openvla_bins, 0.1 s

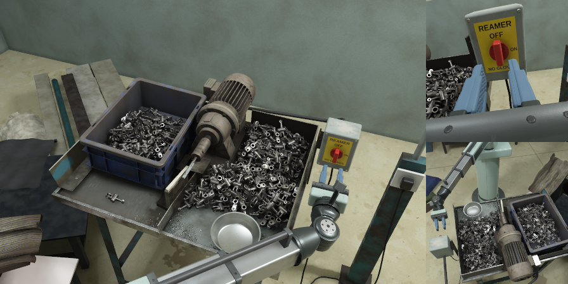R 339 87 1079, 33 -63 70, 94 21 -26, 31. Camera 965, 0 -74 -67

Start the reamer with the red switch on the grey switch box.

128 128 129 128 128 128 85
